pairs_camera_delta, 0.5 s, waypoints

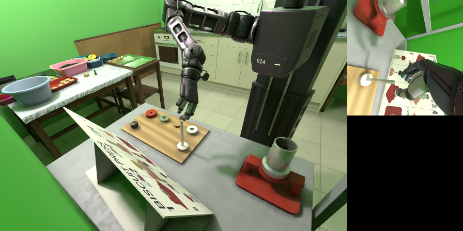R 27 -5 539, -44 79 42, 24 55 -80, 26, tips 12 20 104, 20 59 105, 5 59 105, -8 34 56, -18 33 50. Base. Camera 1327, -7 -81 -58

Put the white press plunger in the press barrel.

position x=+2 y=+35 z=+24 rotation rx=-0.2 ry=+0.4 rz=-0.6 grip=+1 thumb thumb_x=+0 thumb_y=+0 thumb_z=+0 index index_x=+0 index_y=+0 index_z=+0 middle middle_x=+0 middle_y=+0 middle_z=+0 ring ring_x=+0 ring_y=+0 ring_z=+0 little little_x=+0 little_y=+0 little_z=+0 | base forward=+0 left=+0 turn_left=+0.0
